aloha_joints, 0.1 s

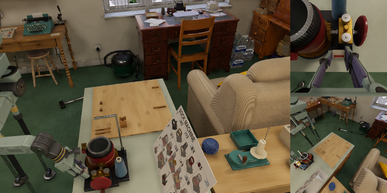R joints 101 79 -74 83 -93 78 -21, 619 -518 77, 47 -1 -88, -1 -100 0, 33. Torso joints 610. Base. Camera 835 -1188 942, 11 80 -59, 98 -17 -5
[1.767, 1.385, -1.288, 1.444, -1.624, 1.363, -0.361, 0.28, 0.610, 0.000, 0.000, 0.000]

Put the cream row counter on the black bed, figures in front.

[1.768, 1.378, -1.293, 1.444, -1.628, 1.357, -0.364, 0.00, 0.610, 0.000, 0.000, 0.000]
